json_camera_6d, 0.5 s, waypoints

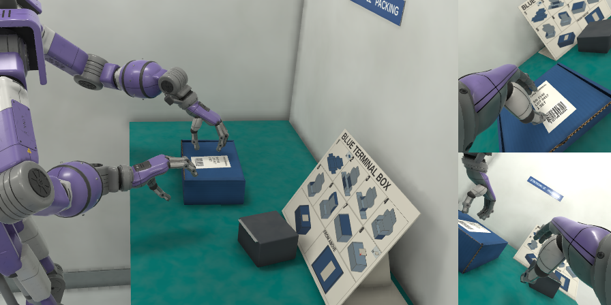R -131 79 1355, 64 50 58, 66 -75 -8, 80, tips 15 -1 125, 21 94 126, 4 94 125, -13 95 121. L -65 -19 1595, -1 94 35, -100 -4 8, 51, tips 15 -14 125, 21 -80 125, 4 -81 126, -12 -81 121. Base. Camera 1646, 6 -89 -45
{"right": {"position": [-0.131, 0.079, 1.355], "rotation": [-0.396, -0.434, 0.809, 0.660, -0.747, -0.077], "gripper": 0.080, "thumb": [0.015, -0.001, 0.125], "index": [0.021, 0.094, 0.126], "middle": [0.004, 0.094, 0.125], "ring": [-0.013, 0.095, 0.121]}, "left": {"position": [-0.065, -0.019, 1.595], "rotation": [-0.086, 0.346, -0.934, -0.996, -0.040, 0.077], "gripper": 0.051, "thumb": [0.015, -0.014, 0.125], "index": [0.021, -0.080, 0.125], "middle": [0.004, -0.081, 0.126], "ring": [-0.012, -0.081, 0.121]}, "base": [0.000, 0.000, 0.000]}

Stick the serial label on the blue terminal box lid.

{"right": {"position": [-0.131, 0.079, 1.355], "rotation": [-0.392, -0.434, 0.811, 0.660, -0.747, -0.081], "gripper": 0.080, "thumb": [0.015, -0.001, 0.125], "index": [0.021, 0.094, 0.126], "middle": [0.004, 0.094, 0.125], "ring": [-0.013, 0.094, 0.121]}, "left": {"position": [-0.071, -0.037, 1.597], "rotation": [-0.082, 0.344, -0.935, -0.997, -0.036, 0.074], "gripper": 0.063, "thumb": [0.015, -0.005, 0.124], "index": [0.021, -0.088, 0.125], "middle": [0.004, -0.089, 0.125], "ring": [-0.012, -0.089, 0.121]}, "base": [0.001, 0.000, 0.000]}
